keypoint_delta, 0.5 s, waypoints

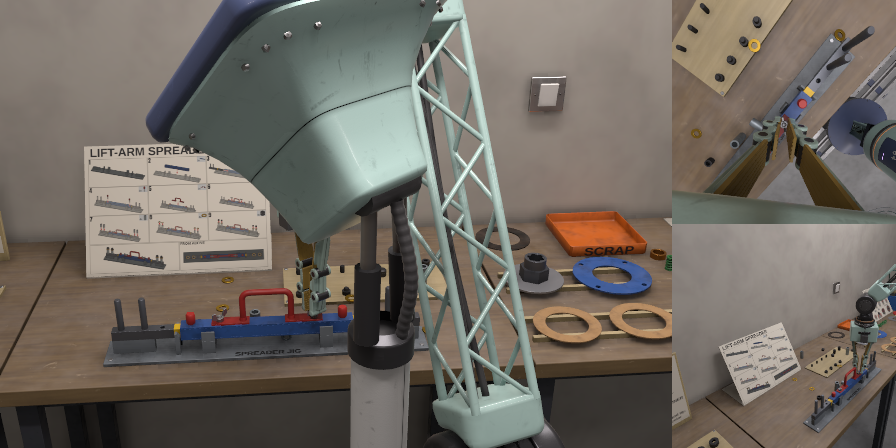R -46 775 1314, 1 100 0, 58 0 -81, 12. Base. Camera 869, 0 42 91, 100 0 0

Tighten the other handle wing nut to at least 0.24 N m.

R501500500521500501476501499 B500500500
